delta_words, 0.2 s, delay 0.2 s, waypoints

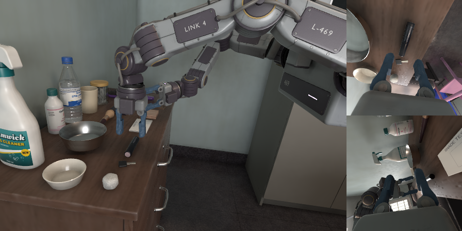R -73 214 640, -82 19 -54, 11 98 18, 43. L -88 249 490, 0 100 0, 100 0 -10, 43. Camera 322, 3 38 93, 100 -9 0

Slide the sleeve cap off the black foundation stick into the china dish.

R down 11 tipaway 0 L down 11 tipaway 0
